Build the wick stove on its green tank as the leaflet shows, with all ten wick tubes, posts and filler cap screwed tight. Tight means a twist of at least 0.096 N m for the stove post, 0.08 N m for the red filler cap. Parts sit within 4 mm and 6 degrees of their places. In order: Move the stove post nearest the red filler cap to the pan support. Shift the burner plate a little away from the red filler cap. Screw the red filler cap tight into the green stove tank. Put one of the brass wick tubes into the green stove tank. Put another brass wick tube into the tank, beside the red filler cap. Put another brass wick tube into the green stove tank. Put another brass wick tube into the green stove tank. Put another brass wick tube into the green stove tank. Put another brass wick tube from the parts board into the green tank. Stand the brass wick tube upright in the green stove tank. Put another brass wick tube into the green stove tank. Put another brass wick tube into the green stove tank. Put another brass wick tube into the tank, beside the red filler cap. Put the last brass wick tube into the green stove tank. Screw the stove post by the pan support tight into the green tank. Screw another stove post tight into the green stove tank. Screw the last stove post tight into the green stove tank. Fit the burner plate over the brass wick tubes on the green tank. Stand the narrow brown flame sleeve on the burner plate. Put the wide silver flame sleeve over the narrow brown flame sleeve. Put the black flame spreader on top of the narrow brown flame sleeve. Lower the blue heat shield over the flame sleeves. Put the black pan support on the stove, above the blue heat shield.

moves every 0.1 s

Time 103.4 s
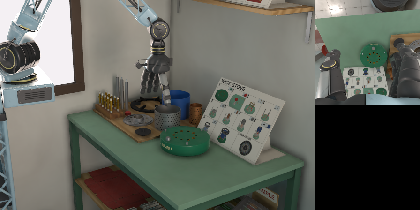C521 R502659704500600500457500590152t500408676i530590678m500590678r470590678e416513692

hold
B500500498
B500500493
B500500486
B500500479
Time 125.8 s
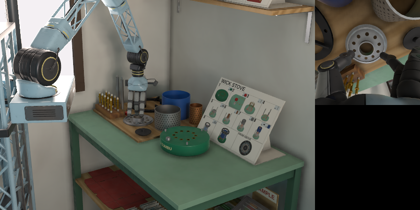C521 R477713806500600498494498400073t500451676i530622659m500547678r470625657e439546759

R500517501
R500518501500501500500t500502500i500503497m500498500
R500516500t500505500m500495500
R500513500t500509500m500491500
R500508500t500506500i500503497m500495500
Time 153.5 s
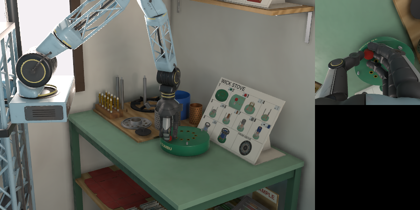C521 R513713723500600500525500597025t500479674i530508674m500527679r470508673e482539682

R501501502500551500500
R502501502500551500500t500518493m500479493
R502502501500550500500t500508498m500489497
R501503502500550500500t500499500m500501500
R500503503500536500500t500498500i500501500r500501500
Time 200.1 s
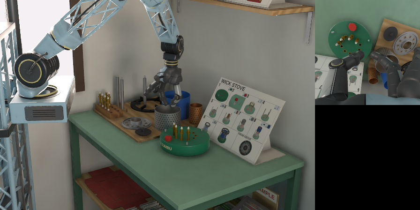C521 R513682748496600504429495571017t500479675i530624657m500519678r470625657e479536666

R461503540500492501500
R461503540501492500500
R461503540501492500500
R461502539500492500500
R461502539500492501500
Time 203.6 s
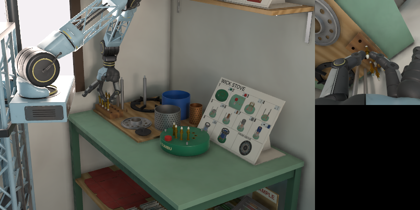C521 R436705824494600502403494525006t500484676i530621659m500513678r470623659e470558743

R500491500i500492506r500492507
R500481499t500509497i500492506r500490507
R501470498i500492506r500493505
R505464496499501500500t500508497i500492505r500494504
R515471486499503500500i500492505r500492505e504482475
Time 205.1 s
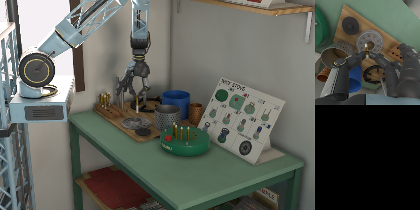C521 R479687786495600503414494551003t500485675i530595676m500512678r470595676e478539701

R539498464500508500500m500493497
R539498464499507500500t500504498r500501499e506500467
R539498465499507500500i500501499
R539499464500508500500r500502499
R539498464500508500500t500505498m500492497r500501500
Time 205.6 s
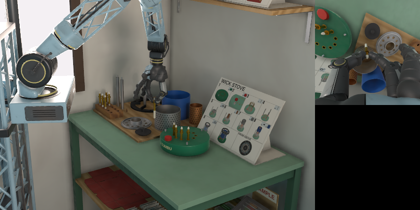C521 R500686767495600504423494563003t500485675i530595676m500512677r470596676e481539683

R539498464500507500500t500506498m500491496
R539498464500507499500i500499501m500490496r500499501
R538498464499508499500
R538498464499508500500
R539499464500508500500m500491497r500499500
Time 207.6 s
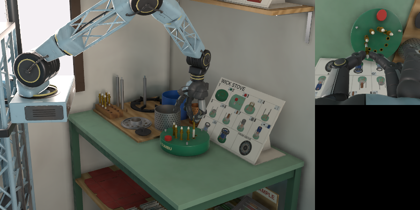C521 R543693729497600504444495583005t500485676i530603672m500513678r470604672e490550657

R500510501t500503498i500502499r500502499
R500513500i500503499
R499519499t500504499m500492498
R499526499m500492498
R499532498500500501500t500503500m500493499
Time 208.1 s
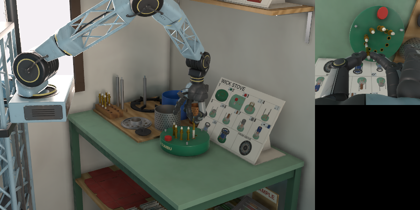C521 R544696730498600505444495583005t500486674i530606671m500515677r470606671e491551658

R499536498t500500501m500496500
R500530499t500498500i500503498m500501500r500503498
R499504500t500493501i500511493m500509501r500511493
Rt500493501i500514490m500508501r500514490
Ri500512491m500505501r500512491
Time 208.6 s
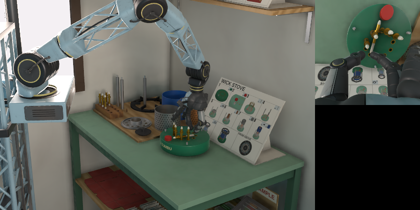C521 R543706729497600505444495583014t500481675i530618663m500518677r470617663e494557659

R501501500t500497501r500508493
Ri500505496r500505496
Ri500504496r500503497
Rt500499500
Ri500504496r500501499
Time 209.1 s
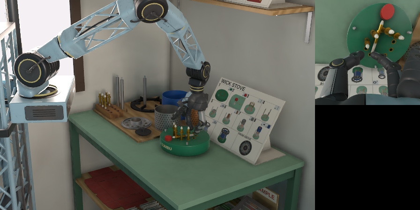C521 R543706729497600505444495583017t500479676i530621661m500519678r470624658e494557660

R500494500i500503497
R500485500
R499473500
R498462501500499500500i500503497
R492455507500497501500
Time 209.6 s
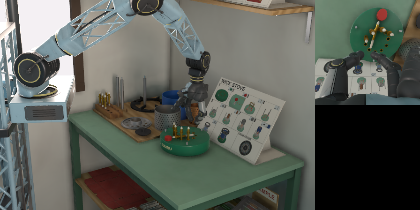C521 R543693729497600505443495582017t500479676i530619662m500519678r470625657e490550658

R485455514500496501500i500503497
R476463523500494500500i500503497
R469473530500491500500i500506494
R464485534500490501500e492489513
R463493535500490501500e496494516
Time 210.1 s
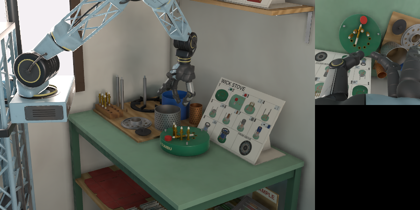C521 R527678744497600504432495573017t500479676i530619662m500519678r470625657e481538662

R462500536500489501500e499497520
R461503537500489501500e501498522
R461504537500489500500e501500524
R462504536500489500500
R462504536500489501500
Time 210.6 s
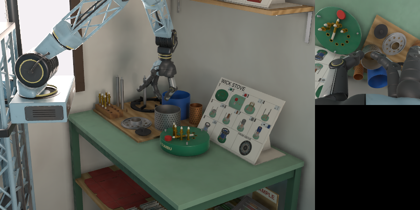C521 R506679763496600503418495557017t500479676i530619662m500519678r470625657e481537674

R462504536500489501500
R462505536501490500500
R461505536501490500500
R461504536500489500500
R461504537500489500500
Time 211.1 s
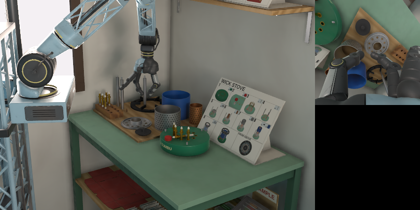C521 R485682783495600502408495539017t500479676i530619662m500519678r470625657e480538691

R461504537501489500500
R462504536501489501500e501510530
R462504536500489501500e501512531
R462505536500489500500e498511534
R461504536500490500500e495511535
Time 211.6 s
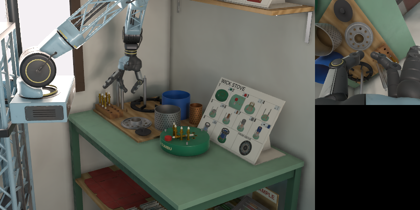C521 R464684802495600501402495520017t500479676i530619662m500519678r470625657e479543709

R461503536501490500500e494511535
R462504536501489500500
R462504536501489500500
R461505536500489500500
R462505536500489500500
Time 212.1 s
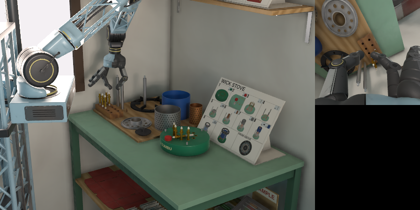C521 R445686820494600500400494502017t500479676i530619662m500519678r470625657e474550729

R465508532501491500500
R471512527501492500500
R481515518501494500500
R491517509e501515513
R497513501
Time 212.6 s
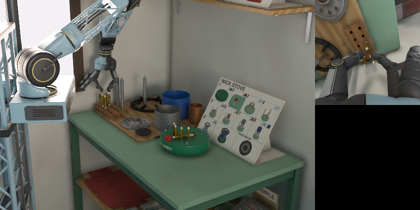C521 R431694832494600499401494489017t500479676i530619662m500519678r470625657e470559744

hold
R500500499500500500500
R500500500
hold
R500504499
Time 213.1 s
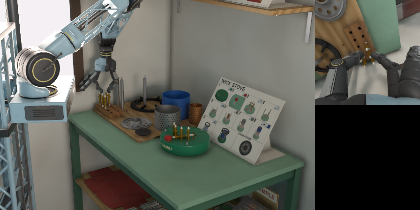C521 R431695832495600499401494489017t500479676i530619662m500519678r470625657e471560744

R500509498
R500515499
R500518500
R500518500t500504500m500497500
R500515499t500505500m500496500
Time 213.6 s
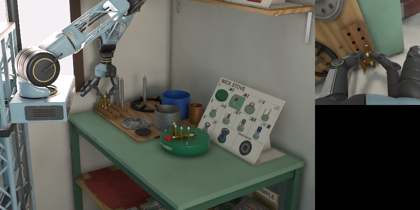C521 R431703832494600499401494489016t500479676i530619662m500518678r470625657e471564747

R500510499t500505500m500495500
R500504500t500501500m500499500
Rt500503499i500505496m500495498r500498502
Rt500506497i500501499m500490496r500493506
R500494500t500509497i500496503m500487495r500493506
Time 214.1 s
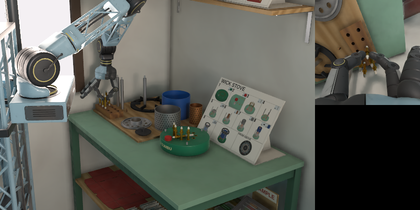C521 R431706832494600499401494489007t500483675i530620661m500513677r470623659e471565748

R500484499i500493506m500489496r500492506
R500472499i500494505r500492506
R500462499i500496503r500492506
R505459495500502500500i500496503r500492505e501479479
R512460489500504501500r500492505e504478474
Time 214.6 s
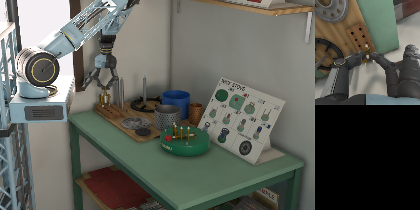C521 R433688830495600500401495491005t500485675i530610669m500513677r470609669e470556741

R522466481499506501500r500492505e506478469
R530474475499508500500i500499501r500492505
R536484469499509500500r500493504
R541490465500511500500
R542495463500511501500
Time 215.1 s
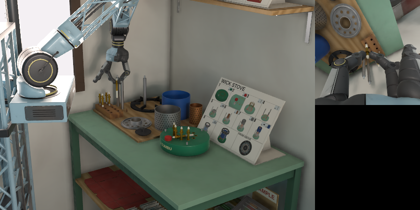C521 R451677815494600501400494508005t500485675i530607671m500513677r470599675e474545722

R542498463499511500500
R542501464499512500500r500498501
R542501464500512500500e509494465
R542500463500511500500
R542500463499511500500
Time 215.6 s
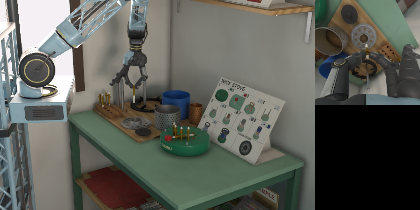C521 R474677795494600502404494529005t500485675i530606671m500513677r470597676e479540702

R541501464499512500500
R542501464499512500500
R543501463500511500500
R542500464500511499500
R542500464499511499500e504501471
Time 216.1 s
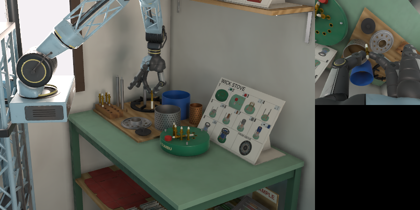C521 R498678776495600503413494549005t500485675i530606671m500513677r470597676e481538686

R542501464499512500500e505503471
R542501463500512500500
R542500464500511500500
R541500464500511500500
R543501463500512499500
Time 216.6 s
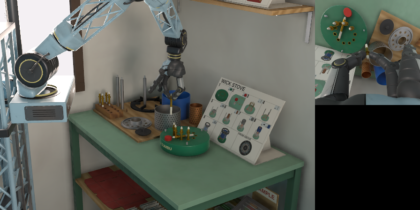C521 R521678757495600504426494566005t500485675i530606671m500513677r470597676e483540672

R542502464500512499500
R541503465500511499500
R539508466499510500500
R535511470499510500500
R528517476500508499500
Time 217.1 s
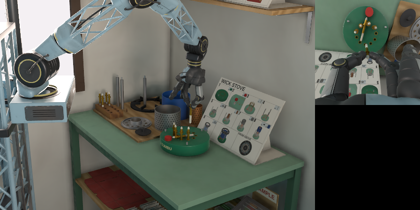C521 R542682739496600505440494580005t500485675i530606671m500513677r470597676e486544662

R520523483500506499500
R512525489e512517496
R506522496e510515498
R501515498e505508501
R499506500
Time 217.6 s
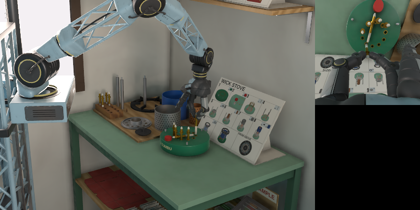C521 R546693735496600505443494582005t500485675i530606671m500513677r470597676e492552661

hold
hold
R500501500
R500504500
R499508499
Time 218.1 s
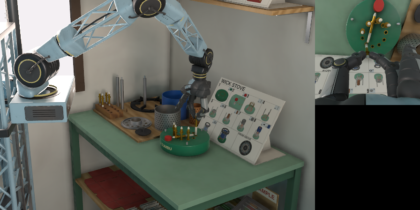C521 R546694735497600505443495582005t500485675i530606671m500513677r470597676e492553661

R499512499
R500515500
R500519500
R500522500t500505498i500501499m500492497
R500519500t500502499m500497499
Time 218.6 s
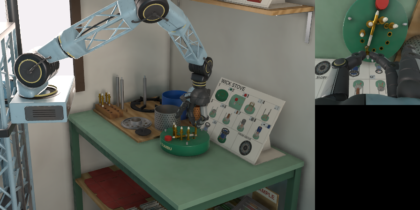C521 R546704735497600504443494582005t500485675i530605672m500513677r470597676e495558663

R500512500t500499500i500501500m500501500
R500506500
Rt500499500m500501500
Rt500499500
Rt500496500i500499501m500503500
Rt500496500m500503500
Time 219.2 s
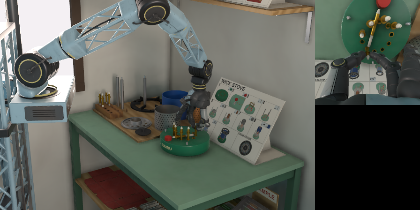C521 R546706735497600505443494582010t500482675i530606671m500516678r470597676e496559664

Rt500496500i500500501m500503500
R500499500t500498500
R500492500i500509494r500513492
R499483499500501500500i500507495r500517490
R495474498500508500500i500513490r500516490
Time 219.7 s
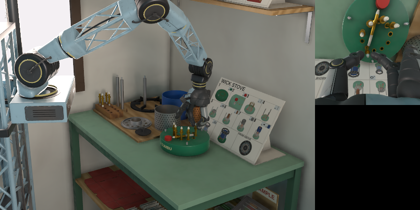C521 R546703735497600505444495582017t500479676i530610669m500519678r470607670e495557663

R489470497500516500500i500509493r500515489
R483475497500525500500t500499500r500511491
R478484495500532501500r500508493
R477490495500535501500i500505496r500504496e480473510
R476493494500535500500i500505496r500502498
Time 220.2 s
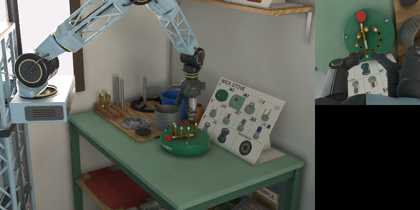C521 R537692733500600506489494599017t500478676i530616664m500519678r470623658e484541667

R475495494500536500500i500505496
R476497495500536501500i500505496
R478501496500533501500i500505495
R480505495500530500500i500504496
R485510497500520500500i500504496
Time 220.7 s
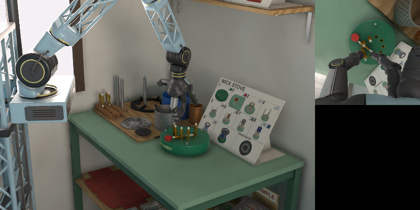C521 R525691730503600505551494586018t500478676i530621660m500519678r470624657e473529678

R493513499500509500500i500503497
R499511499
hold
R499499501500500500500i500503497
hold
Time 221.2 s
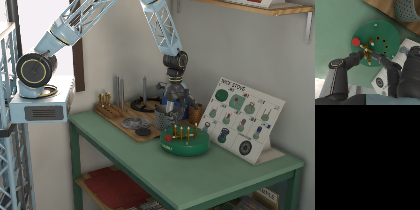C521 R523695730504600505558494581018t500478676i530619662m500519678r470624657e474530681

R500501500i500503497
R500506499i500503497
R499511499i500503497
R499516500i500503497
R499519500t500501500i500508493
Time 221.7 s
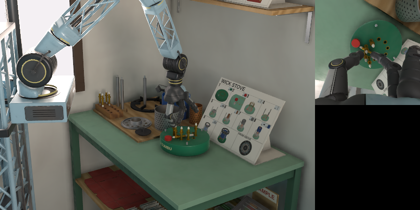C521 R523700730503600505558494581018t500478676i530616664m500519678r470624657e476533682

R500518500t500504500m500496500
R500514500
R499508499t500504500m500496500
Rt500504500m500496500
Rt500501499i500502498m500498499
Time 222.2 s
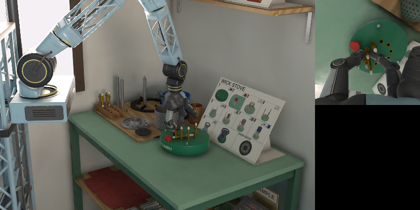C521 R523706729503600505558494581010t500482676i530622659m500515678r470624657e479536685

R500499500t500503498i500500499m500494497r500497503
R500492500i500498502m500494497r500495505
R500483500t500504499i500498502m500494498r500493506
R500472500t500504499i500498502r500492506
R500464500500499501500t500505499i500496503m500493498r500494505
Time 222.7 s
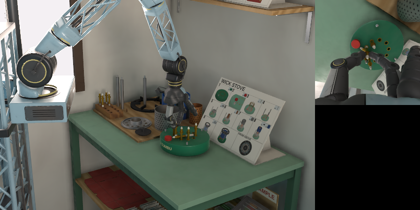C521 R523699729504600505558494581006t500484675i530618663m500513677r470617664e476532682

R502459500500498501500i500495504m500492497r500492506
R503458499500495500500t500506498i500496503m500491497r500492505
R507459499500489500500t500507498i500497502m500490497r500495503
R512462499500483501500i500497502r500495503
R517471499500477501500i500497502m500490496r500492504e500501474
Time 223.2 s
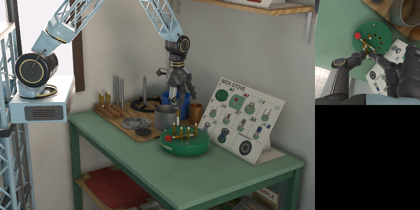C521 R526677729503600505544494589003t500485675i530610669m500511677r470608670e466523672

R520481498500473501500t500507498i500496502e509508475
R521491498500471500500i500496502m500490496r500493503e515514478
R521499499500470500500i500496502r500493503
R521507499500470500500t500507497i500494503
R521512498500471500500i500494503
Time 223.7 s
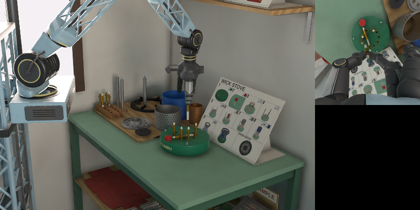C521 R536673729499600506491494599001t500486675i530604672m500511677r470596675e474530661

R518520499500475500500t500506498i500494503
R514527499500480500500i500495502m500491497
R509531500500487500500i500495502m500492497
R505532500500493499500t500505498
R502527500500497499500t500504499i500498501m500494498
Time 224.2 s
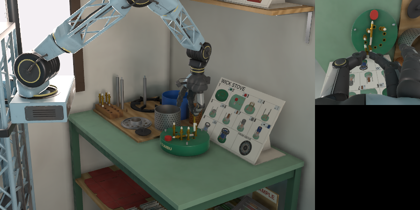C521 R543687728497600505460494591000t500487675i530596676m500510677r470595676e485544659

R500520500t500503499i500501500m500496499r500501500
R500511500t500502499i500503498m500497499r500504499
Rt500501499i500507497m500498499r500507497
Ri500510495m500499500r500509495
Rt500500501i500511494r500511494
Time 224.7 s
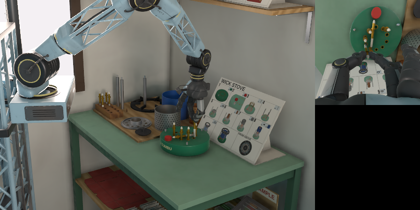C521 R543693728497600505459494591001t500486675i530602673m500511677r470602673e488547660

Rt500501500i500510494r500510494
R500500499501500501500i500508495r500508495
R500500499502500503500i500506496r500506496
R501500499503500503500i500505497m500499500r500505496
R501500499503499503500i500504497r500505496
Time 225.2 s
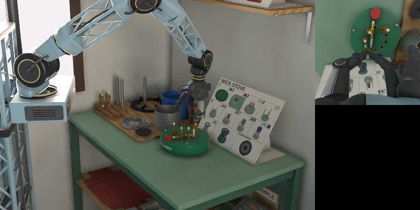C521 R543693728494600508459491591001t500486675i530615665m500511678r470614666e489549657

R501500499i500504497r500504497
Ri500504497r500504497
Rr500503498
Ri500503497r500503498
Rt500500501i500503497
